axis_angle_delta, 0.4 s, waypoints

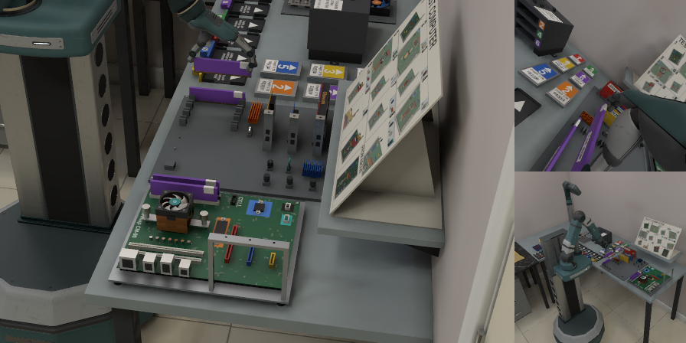R 38 477 121, -3 0 -100, 2 100 0, 96, tips 15 -24 116, 22 121 115, 4 113 119. Base. Camera 1627 804 1040, -79 -12 -60, -17 99 2

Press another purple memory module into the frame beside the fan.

position: 0.0 0.0 0.0; rotation: 0.06 -0.77 -0.63 0.1; thumb: 0.1 1.2 0.5; index: -0.1 -1.7 0.6; middle: 0.0 0.1 -0.1
base: 2.3 0.0 0.0
